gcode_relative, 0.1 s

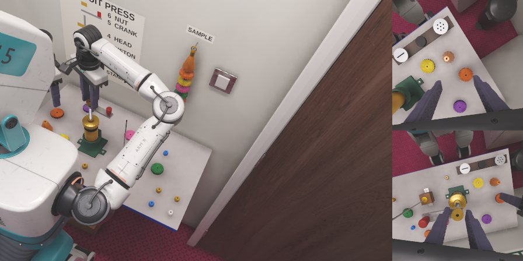R 397 -13 280, 0 0 -100, 39 92 0, 36. L 441 185 148, 0 0 -100, 45 90 0, 72. Base. Camera -226 -420 1091, 65 3 -76, 33 -91 24

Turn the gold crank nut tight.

T1 G91 G1 X0.0 Y0.0 Z0.0 A0.0 B0.0 C0.0 S16.8
